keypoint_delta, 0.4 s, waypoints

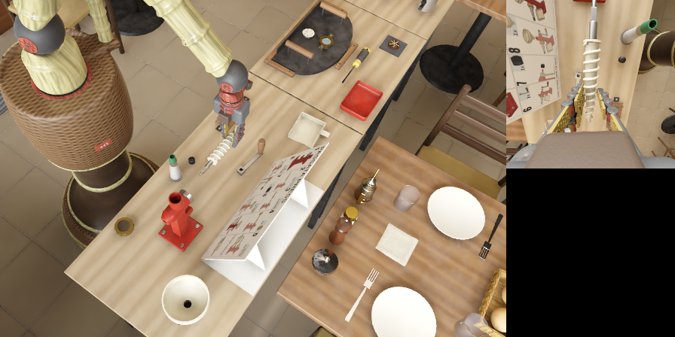R -6 1153 761, 0 100 1, -87 0 49, 28. Base. Camera 1328, 5 87 49, 100 -5 0

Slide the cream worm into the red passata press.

R442492393488501506513501493 B500500500
